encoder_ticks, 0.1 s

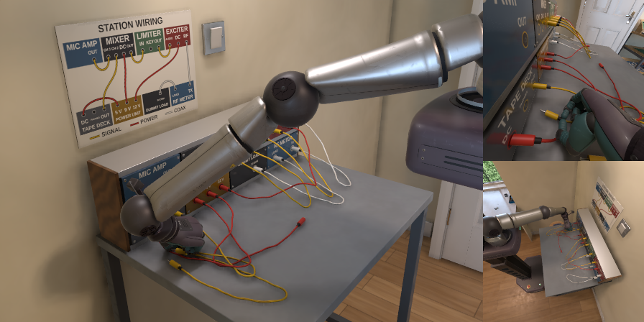R joints -30 108 41 25 95 -85 -2, 607 245 -4, 44 -13 -89, -28 -96 0, 0, tips 18 36 106, 19 51 108, 6 43 69, -10 41 61, -22 40 56. Torso joints 849. Base. Camera -76 785 594, 61 -68 -41, -76 -65 -3
1710,3274,2512,2331,3128,1082,2027,0,18,36,106,19,51,108,6,43,69,-10,41,61,-22,40,56,849,0,0,2048

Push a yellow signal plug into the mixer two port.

1711,3269,2511,2337,3128,1079,2031,0,19,47,101,21,42,101,6,43,68,-10,41,61,-21,40,56,849,0,0,2048
